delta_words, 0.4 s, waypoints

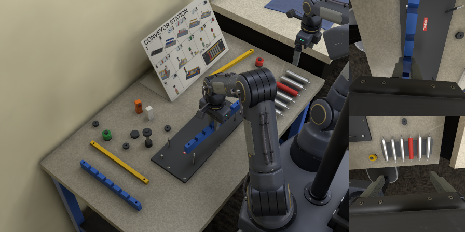R 454 1180 1267, 0 100 0, 62 0 78, 110. L 104 1313 1031, 0 100 0, -71 0 70, 16. Base. Camera 1447, -3 77 64, 100 3 0

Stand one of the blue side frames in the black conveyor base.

R near 1 tipaway 0 L up 1 near 1 tipaway 0 close 16 B507498481
